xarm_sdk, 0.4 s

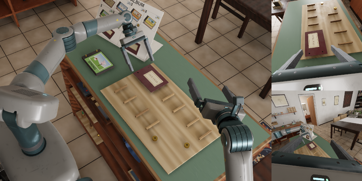R 643 -139 408, 52 80 -29, 76 -59 -28, 128. L 737 328 73, -3 -64 -76, -100 4 0, 128. Camera 43 -453 1159, 40 47 -78, 79 -62 3
right.set_servo_cartesian([643.2, -139.0, 408.2, -135.3, -66.3, 9.8])
right.set_gripper_position(850)
left.set_servo_cartesian([737.0, 327.7, 73.1, 179.7, -40.1, -92.0])
left.set_gripper_position(850)

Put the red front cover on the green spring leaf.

right.set_servo_cartesian([643.2, -138.8, 408.2, -135.3, -66.3, 9.8])
left.set_servo_cartesian([744.0, 316.7, 72.8, 180.0, -40.2, -92.1])
